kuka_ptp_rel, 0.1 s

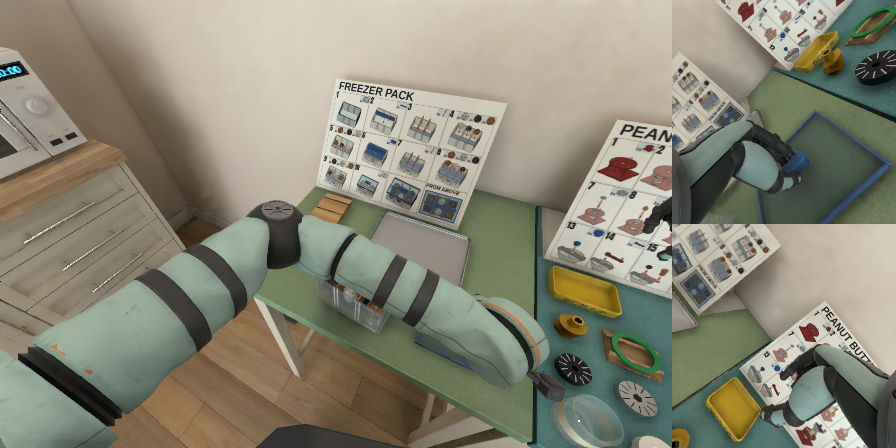R joints 129 105 -122 117 -120 63 -146, 482 -403 191, 0 0 -100, 99 -17 0, 26, tips 12 13 105, 13 65 105, 5 37 62. L joints 90 5 -83 97 74 -105 131, 371 -172 25, 0 0 -100, -96 29 0, 11, tips 12 -26 105, 21 -49 106, 6 -49 106. Torso joints 234. Base. Camera 148 13 500, 68 15 -72, 19 -98 -3

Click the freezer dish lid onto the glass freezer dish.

R: GRIP(25.8)
L: PTP_REL {A1 0.04, A2 -0.16, A3 0.02, A4 -0.14, A5 0.04, A6 -0.03, A7 0.02}
L: GRIP(0.0)
L: SET_thumb({thumb_x 1.0, thumb_y -6.7, thumb_z -1.9})
L: SET_index({index_x -0.9, index_y 2.7, index_z -1.0})
L: SET_middle({middle_x 0.1, middle_y 2.6, middle_z -0.9})
